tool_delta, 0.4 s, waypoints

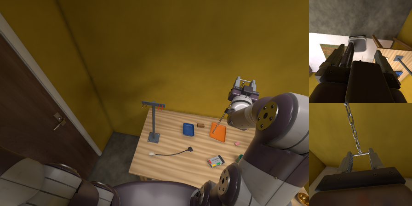R 423 311 464, 48 -18 86, -88 -1 48, 49. L -490 617 105, 0 100 0, 29 0 96, 94. Base. Camera 1863, 0 70 72, 100 0 0

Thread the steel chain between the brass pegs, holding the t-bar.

R429598485476490505489 L500500500 B500500500
